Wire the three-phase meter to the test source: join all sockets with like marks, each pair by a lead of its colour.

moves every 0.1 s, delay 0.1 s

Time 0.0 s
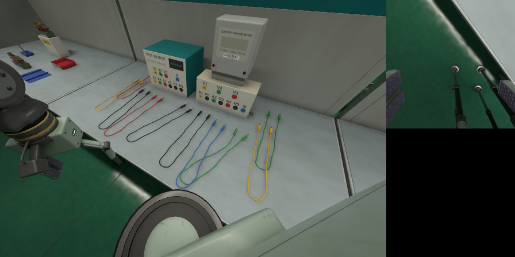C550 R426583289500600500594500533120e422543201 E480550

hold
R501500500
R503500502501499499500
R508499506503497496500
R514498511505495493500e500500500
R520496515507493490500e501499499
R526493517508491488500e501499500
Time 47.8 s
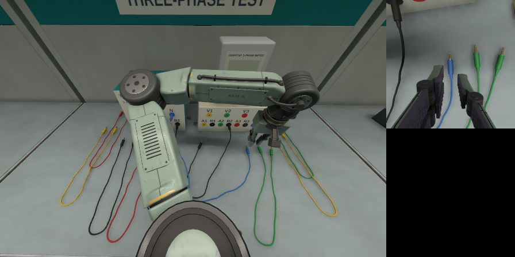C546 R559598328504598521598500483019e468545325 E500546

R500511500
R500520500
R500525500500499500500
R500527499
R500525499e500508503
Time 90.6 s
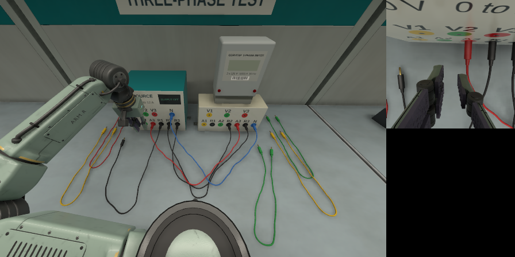C546 R440598348500598521600500500019e410564256 E500546

R452499485500497500500e499505477
R461500488500497500500e500502483
R470501491
R479500494
R486500496499499501500
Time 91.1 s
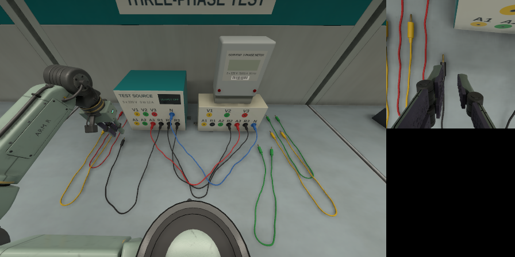C546 R419597342500598521600499505019e409567245 E500546

R493500498
hold
R500500500
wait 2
R500505500
R500511500
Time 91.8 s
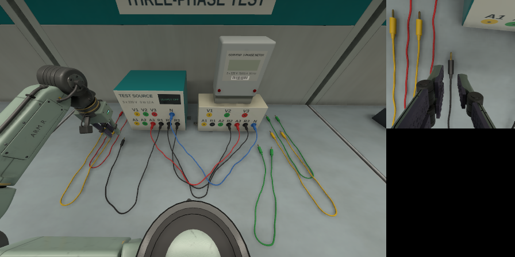C546 R416597341498598520600500506019e409567244 E500546

R500520500
R500525499501501500500
R500528499e500513493
R500525499e500510496
R500521499
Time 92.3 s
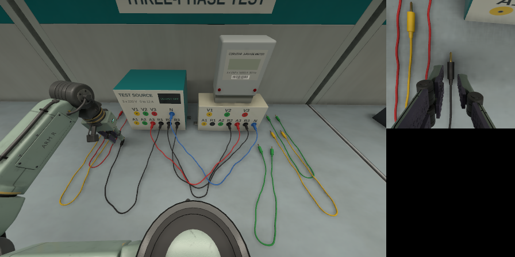C546 R416608341499598521600500505019e408572242 E500546

R500517500
R500515500
R500510500
R500505500
hold
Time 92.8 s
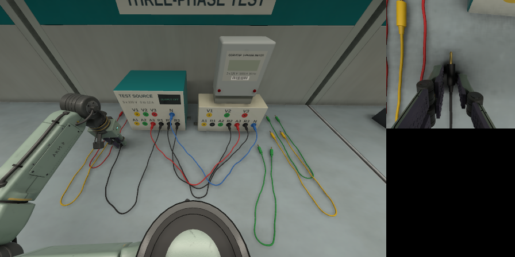C546 R416616341498598521600500505019e408578241 E500546

hold
R500503500499500499481
hold
hold
hold
hold
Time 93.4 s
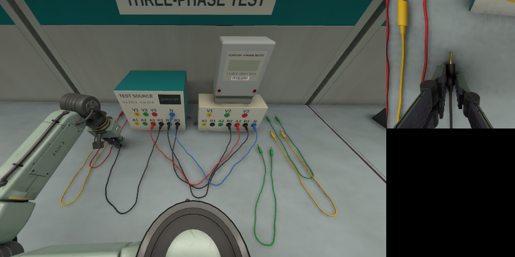C546 R416616341499598520600500505012e408578241 E500546

hold
hold
hold
R502499499
R502492498
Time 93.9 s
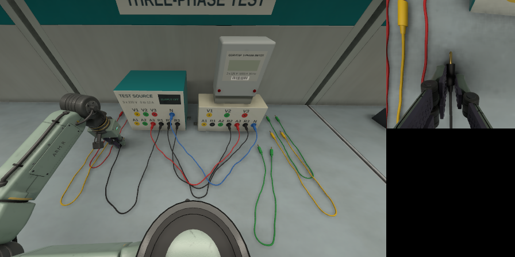C546 R416616341498598521600500505011e408578241 E500546

R502481495
R504470492e501482496
R513464492
R526462494500501500500
R538467496
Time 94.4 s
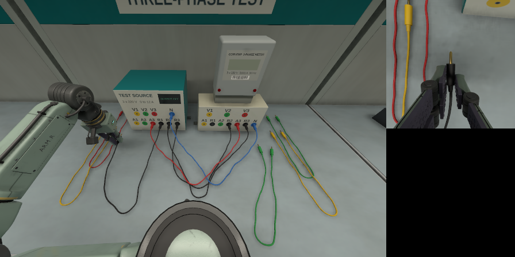C546 R419605338499598521600500505011e409571240 E500546

R546474498500501500500e501481509
R550478500500501500500e502479514
R551479500e503478518
R551481500500502499500e503482520
R552483501e504481522
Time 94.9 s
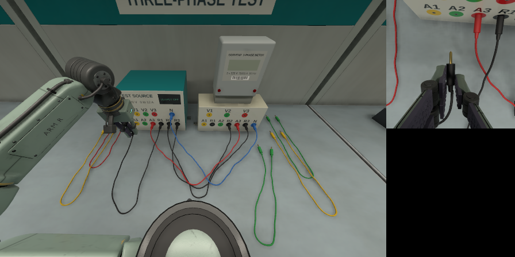C546 R442591337498598521600501504011e410561246 E500546

R554488502e505482526
R553494503499501499500e507481529
R554501504500502499500e509483532
R553507505e510485533
R553511507500501499500e512487537
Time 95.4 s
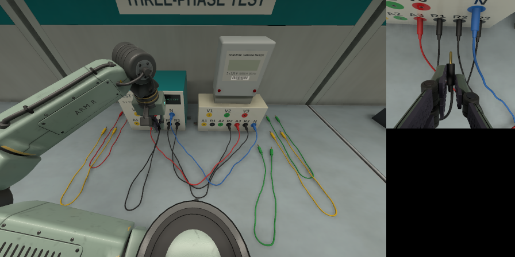C546 R469586337499598521600500501011e413551259 E500546

R552513507500501499500e514487538
R552514507500502499500
R552514507e518498547
R551514507e521506551
R551515507501501500500
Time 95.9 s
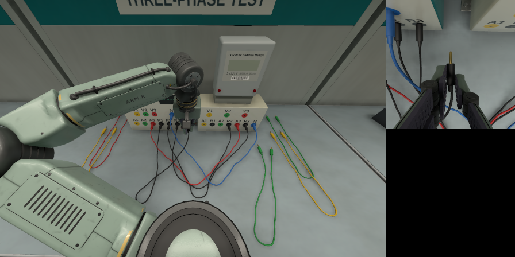C546 R497593341500598520600500499011e421546281 E500546

R548514507
R541512507500501499500
R531513509500501499500e520513533
R519516512e513521527
R510516513e507517517
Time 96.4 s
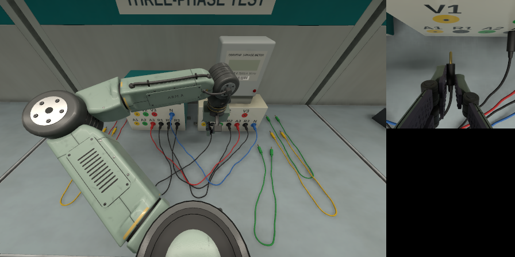C546 R520600344500598520600500498011e434547303 E500546

R503511510
R501507506
hold
hold
hold
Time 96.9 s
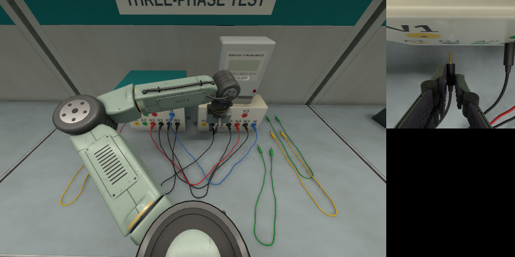C546 R523605349501598521600500497011e437552308 E500546

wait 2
R499500504
R499499507
R500500508
R501500508
R500500509
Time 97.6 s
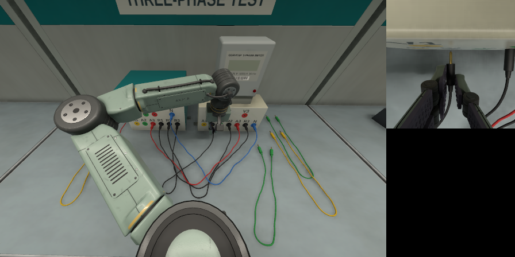C546 R522605351501598521600500498011e437552308 E500546

R500500510
R500500511
R500500512
R500500512
R500500513
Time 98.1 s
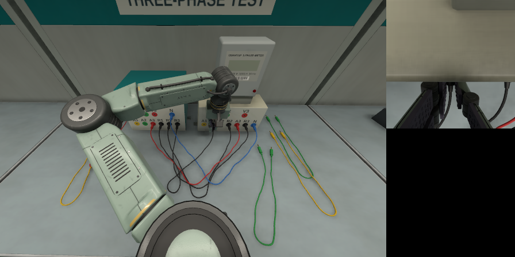C546 R523605355500598519600500497011e439553310 E500546

R500500512
R500500508
R500500504
R500500500
hold
